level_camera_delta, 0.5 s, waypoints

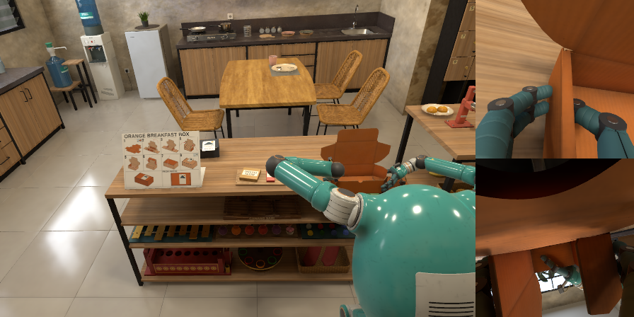R 652 987 1267, -92 38 -8, 3 -15 -99, 126, tips 0 -81 142, 12 78 144, -12 82 141. L 437 975 1304, 18 68 71, 98 -21 -4, 5, tips 0 11 142, 12 -10 145, -12 -13 145. Base. Camera 1813, -3 54 84, 100 6 0

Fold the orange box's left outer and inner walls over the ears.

R501500521500500499500t500506503i500493503m500494503 L501507522501500520495t500497500i500502501m500505499 B500500500
